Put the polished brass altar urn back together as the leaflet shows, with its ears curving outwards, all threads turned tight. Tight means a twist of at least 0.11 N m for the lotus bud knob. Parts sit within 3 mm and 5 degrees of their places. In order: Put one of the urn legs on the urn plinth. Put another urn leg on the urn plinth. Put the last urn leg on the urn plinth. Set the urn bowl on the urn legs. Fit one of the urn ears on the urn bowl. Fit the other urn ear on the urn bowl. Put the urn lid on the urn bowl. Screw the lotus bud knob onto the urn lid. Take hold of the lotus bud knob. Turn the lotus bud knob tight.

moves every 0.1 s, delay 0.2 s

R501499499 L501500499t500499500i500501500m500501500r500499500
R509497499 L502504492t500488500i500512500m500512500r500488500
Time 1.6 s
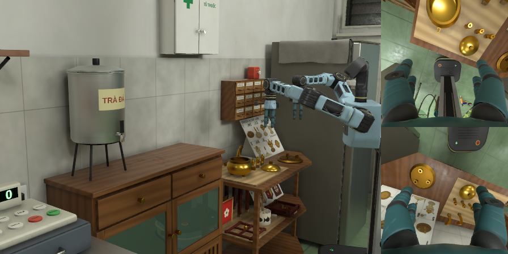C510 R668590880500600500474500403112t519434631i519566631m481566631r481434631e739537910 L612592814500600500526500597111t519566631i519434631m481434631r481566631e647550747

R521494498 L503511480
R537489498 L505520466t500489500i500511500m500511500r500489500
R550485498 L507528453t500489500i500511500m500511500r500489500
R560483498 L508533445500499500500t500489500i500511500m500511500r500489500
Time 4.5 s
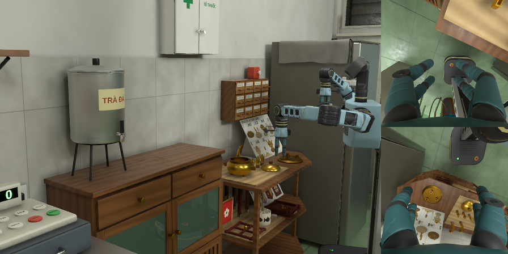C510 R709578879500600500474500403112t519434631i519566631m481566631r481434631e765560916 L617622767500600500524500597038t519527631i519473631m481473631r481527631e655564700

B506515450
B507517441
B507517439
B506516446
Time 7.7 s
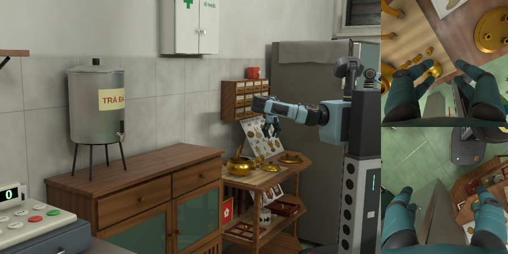C510 R773578872500600500407500464112t519434631i519566631m481566631r481434631e836561850 L628622880500600500592500538038t519527631i519473631m481473631r481527631e597564810

L477536480500482500500
L477539480500482500500
L480539482500484500500
L486536487500489501500
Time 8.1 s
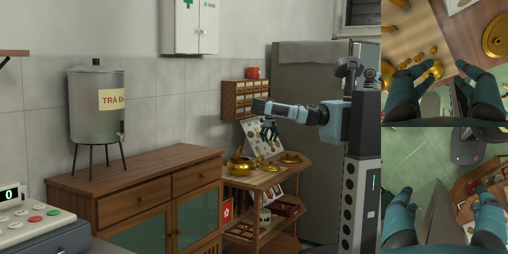C510 R773578872500600500407500464112t519434631i519566631m481566631r481434631e836561850 L622631875501600500586500552038t519527631i519473631m481473631r481527631e594569803

L492532492500493501500
L497522496
hold
hold
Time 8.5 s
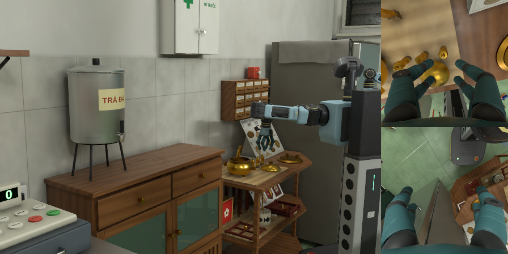C510 R772578872500600500407500464112t519434631i519566631m481566631r481434631e836561850 L618642872500600500579500562038t519527631i519473631m481473631r481527631e593573800

hold
hold
hold
hold
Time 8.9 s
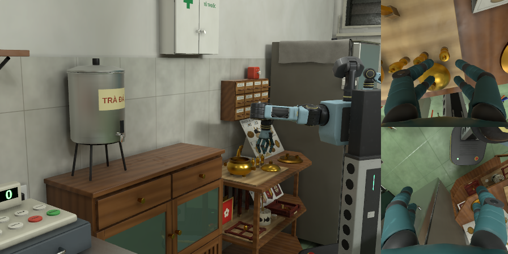C510 R773578872500600500407500464112t519434631i519566631m481566631r481434631e836561850 L618644871500600500578500562038t519527631i519473631m481473631r481527631e593573801

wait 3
L501510498
L501520498t500494500i500506500m500506500r500493500
L501528498t500488500i500512500m500512500r500488500
L500528499t500491500i500509500m500509500r500491500
L500520499t500494498i500510497m500510497r500490497e501503505
L500511499t500497500i500504500m500504500r500496500
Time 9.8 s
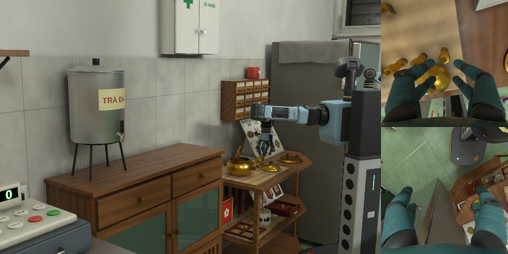C510 R773578872500600500407500464112t519434631i519566631m481566631r481434631e836561850 L618650871500600500578500562023t519519631i519480631m481480631r481520631e594575802

Lt500493498i500510497m500508497r500491497
Lt500492498i500511497m500508498r500492498
L500501499500501499500t500491497i500513496m500508497r500491497
Lt500491497i500515495m500507497r500494497
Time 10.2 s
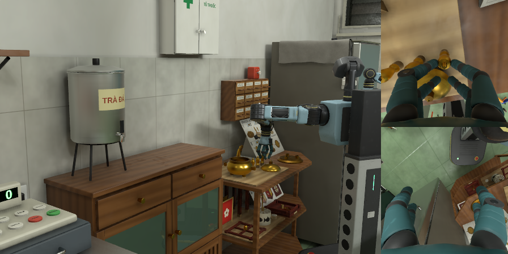C510 R773578872500600500407500464112t519434631i519566631m481566631r481434631e836561850 L618654871500600500578500562020t519518631i519481631m481487630r481512630e594575802

Lt500490497i500516495m500505498r500495498
L500501499500500500500i500517494m500505498r500495498
Lt500488496i500518493m500506497r500494497
Li500520492m500507497r500493496
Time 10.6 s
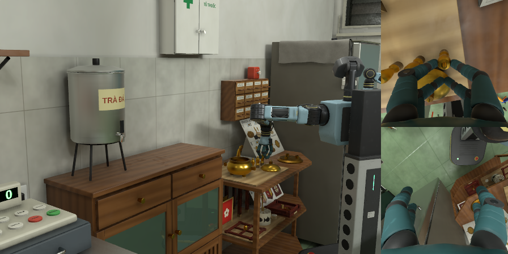C510 R773578872500600500407500464112t519434631i519566631m481566631r481434631e836561850 L618654871500600500579500562019t519517631i519482631m481493627r481506628e594575802

L500499499t500487495i500521491m500508496r500492496
L500488499t500486495i500522491m500509496r500491496
L501474499t500485494i500523490m500510495r500490495
L505459502i500524489m500511494r500489494
L512450505t500484493i500525488m500512493r500488493
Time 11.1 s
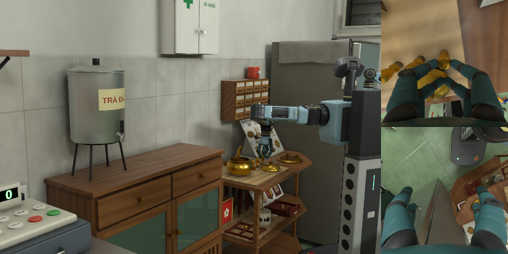C510 R772579873500600500407500464112t519434631i519566631m481566631r481434631e836561850 L618652871500600500578500562019t519517631i519482631m481494627r481505627e594574802

L525450512i500526488
L539455519e508481528
L550466525t500483493i500527487m500513493r500487493e513481541
L556476529
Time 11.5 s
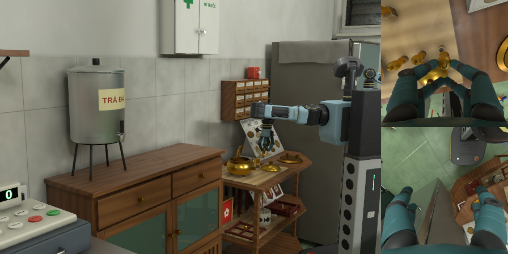C510 R772578872500600500407500464112t519434631i519566631m481566631r481434631e836561850 L622638873500600500578500562018t519516630i519482631m481494627r481505627e594570804

L559486532
L560493534
L560500534
L560504535
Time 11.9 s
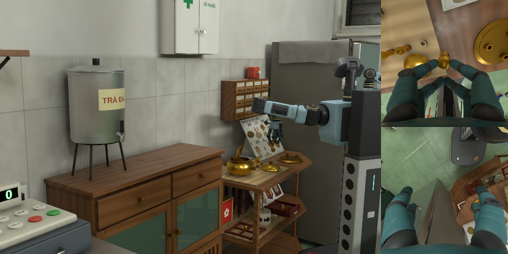C510 R773578872500600500407500464112t519434631i519566631m481566631r481434631e836560850 L639631883500600500578500562018t519516631i519482631m481494627r481505627e601566820

L560508535e539500550
L560510535
L559512535
L558514534
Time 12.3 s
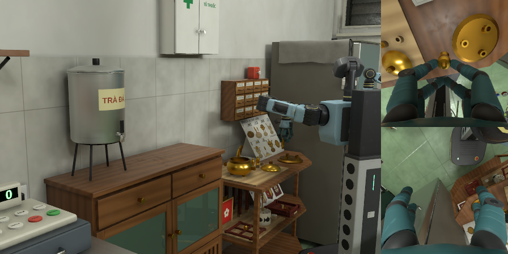C510 R773578872500600500407500464112t519434631i519566631m481566631r481434631e836560850 L658632894500600499578501562018t519516630i519482631m481494627r481505627e613566837

L553517531
L546520527
L533523519
L521523512
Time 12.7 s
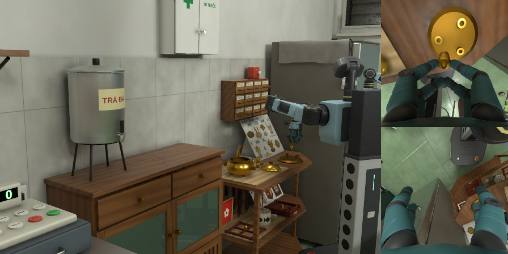C510 R773579873500600500407500464112t519434631i519566631m481566631r481434631e836560850 L676637905500600499578501562018t519516630i519482631m481494627r481505627e628569849

L510517506
L503510502
hold
hold
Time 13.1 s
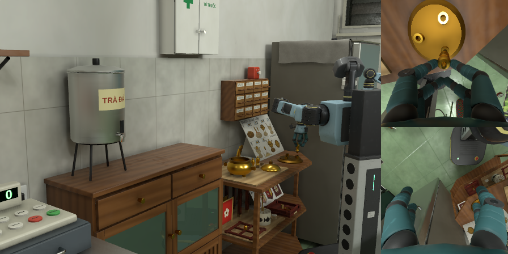C510 R773579873500600500407500464112t519434631i519566631m481566631r481434631e835560850 L683643909500600499578500562018t519516630i519482631m481494627r481505627e634573852

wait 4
L499499498
hold
hold
hold
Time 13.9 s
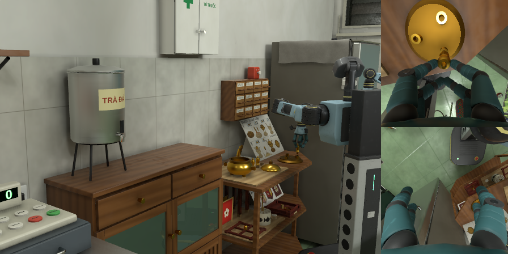C510 R773579873500600500407500464112t519434631i519566631m481566631r481434631e836560850 L683644909500600500578500562018t519516630i519482631m481494627r481505627e634573852

L499499499
L499501499
L499503499500500501500
L499506498
L499507498
L499507498
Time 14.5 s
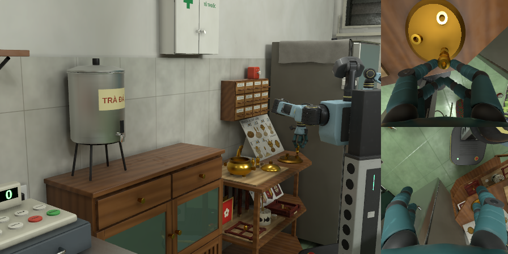C510 R773579873500600500407500464112t519434631i519566631m481566631r481434631e836560850 L683645909499600500578501562018t519516630i519482631m481494627r481505627e634574852

L500507499
L500507499
L500507499
L499506499
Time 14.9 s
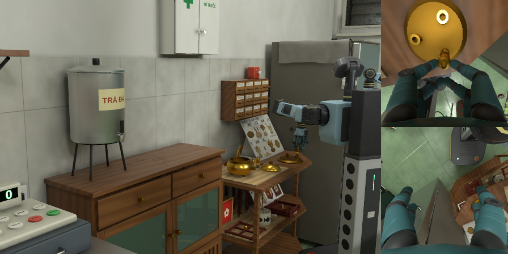C510 R773579873500600500407500464112t519434631i519566631m481566631r481434631e836560850 L683648909499600500578501562018t519516630i519482631m481494627r481505627e634575853

L499506499
L499507499
hold
L500503498
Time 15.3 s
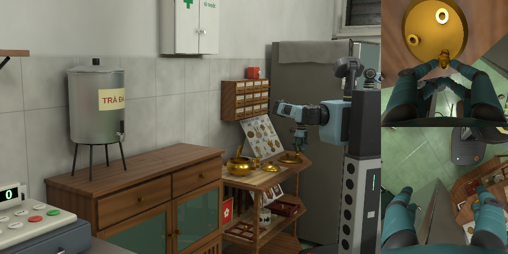C510 R773579873500600500407500464112t519434631i519566631m481566631r481434631e836560850 L683650909499600500578501562018t519516630i519482631m481494627r481505627e635576853

hold
hold
hold
L499501499t500488496i500520492m500509496r500491495
